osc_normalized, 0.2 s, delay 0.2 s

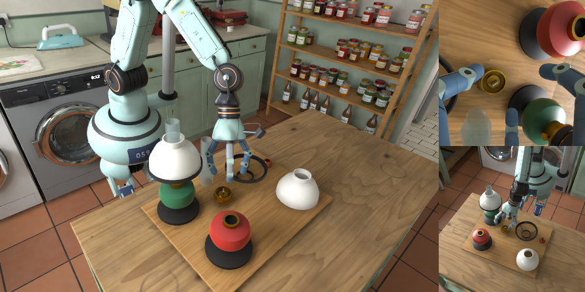R 514 35 138, 35 -24 -91, -20 -96 18, 75, tips 0 -46 147, 39 23 147, -40 23 147. Base. Camera 931 -365 633, -62 53 -58, 63 77 4

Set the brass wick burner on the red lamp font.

[-0.008, -0.003, -0.013, -0.007, -0.005, -0.009, -0.07, 0.000, 0.000, 0.000, 0.000, 0.000, 0.000, 0.000, 0.000, 0.000, 0.000, 0.000, 0.000]
